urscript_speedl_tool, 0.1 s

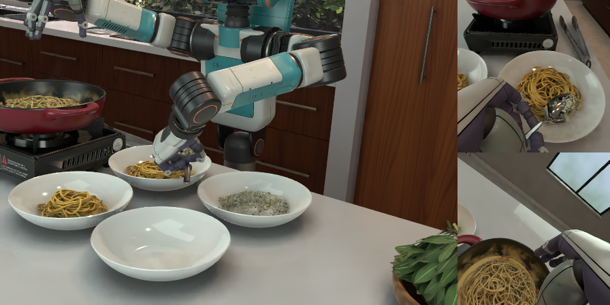R -364 184 1304, 0 100 0, -71 0 -71, 93, tips 15 -10 122, 21 103 119, 4 105 123, -13 105 119, -28 101 98. L -64 410 1126, 39 78 48, 91 -27 -31, 0, tips 18 -32 105, 20 -49 107, 6 -31 89, -8 -32 100, -18 -32 71. Camera 490, 2 32 95, 100 -5 0

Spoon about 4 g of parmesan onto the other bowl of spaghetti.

speedl(in_tool([0.002, 0.005, 0.002, 0.00, 0.00, 0.00]), a=5) # right
rq_move(0) # right
set_thumb([0.000, 0.000, 0.000]) # right
set_index([0.000, 0.000, 0.000]) # right
set_middle([0.000, 0.000, 0.000]) # right
set_ring([0.000, 0.000, 0.000]) # right
set_little([0.000, 0.000, 0.000]) # right
speedl(in_tool([0.061, -0.191, -0.018, -0.13, -0.12, 0.28]), a=5) # left
rq_move(255) # left
set_thumb([0.000, 0.000, 0.000]) # left
set_index([0.000, 0.000, 0.000]) # left
set_middle([0.000, 0.000, 0.000]) # left
set_ring([0.000, 0.000, 0.000]) # left
set_little([0.000, 0.000, 0.000]) # left
